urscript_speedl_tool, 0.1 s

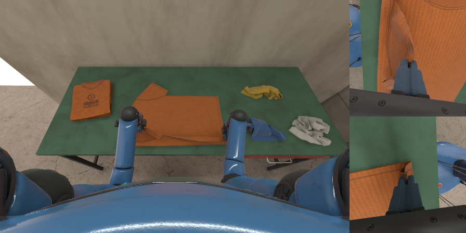R 312 820 316, 0 99 -11, 0 -11 -99, 4. L -193 735 346, 0 98 18, 0 -18 98, 4. Base. Head 0 60. Camera 1709, 0 87 50, 100 0 0

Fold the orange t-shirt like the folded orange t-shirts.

speedl(in_tool([-0.004, -0.058, -0.005, -0.20, 0.00, 0.00]), a=5) # right
rq_move(252) # right
speedl(in_tool([0.004, 0.150, 0.056, 0.29, 0.00, 0.01]), a=5) # left
rq_move(255) # left
set_base([0.000, 0.000, 0.00])
set_head([0.00, 0.00])
